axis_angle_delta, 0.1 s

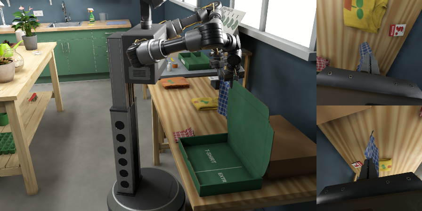R 539 -57 1061, 2 33 -94, -93 -34 -14, 2. L 476 115 1061, 14 2 -99, 93 34 14, 2. Base. Camera 459 -1657 1658, -19 89 -41, 98 20 -2

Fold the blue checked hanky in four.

right position: 0.0 0.0 0.0; gripper: 0.0
left gripper: 0.5
base: 0.0 0.0 0.0
